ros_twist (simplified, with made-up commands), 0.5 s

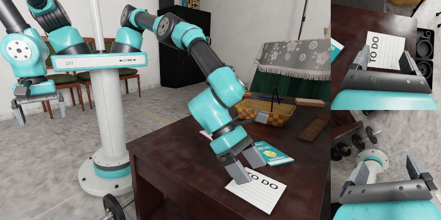R 546 -220 650, -1 0 -100, 18 -98 0, 94. L 893 262 539, 67 24 -70, 33 -94 -1, 74. Camera 1142 -54 822, -88 35 -32, 38 92 -4

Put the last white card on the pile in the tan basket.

right_twist: {linear: {x: 0.000, y: 0.000, z: 0.000}, angular: {x: 0.00, y: 0.00, z: 0.00}}
right_gripper: {position: 0.094}
left_twist: {linear: {x: 0.004, y: -0.001, z: -0.008}, angular: {x: 0.01, y: -0.02, z: 0.00}}
left_gripper: {position: 0.074}
